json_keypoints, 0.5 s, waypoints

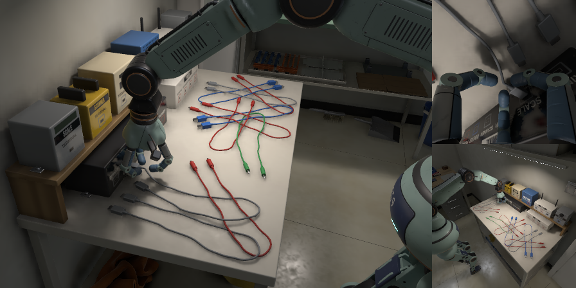R 661 26 20, 9 -7 -99, 98 16 8, 23, tips 0 -19 133, 17 10 133, -17 10 133. Base. Camera 336 695 565, 19 -82 -54, -97 -25 4
{"arm": {"points": [650.6, 34.5, 139.0, 640.5, 22.8, 18.1, 682.5, 29.5, 21.4], "thumb": [0.0, -19.0, 132.9], "index": [16.7, 9.9, 132.6], "middle": [-16.9, 9.7, 132.8]}, "base": [0.0, 0.0, 0.000]}

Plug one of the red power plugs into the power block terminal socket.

{"arm": {"points": [630.3, 34.3, 168.5, 620.2, 22.6, 47.6, 661.8, 29.2, 50.9], "thumb": [0.0, -18.8, 132.8], "index": [16.8, 10.1, 133.1], "middle": [-16.5, 10.0, 132.9]}}
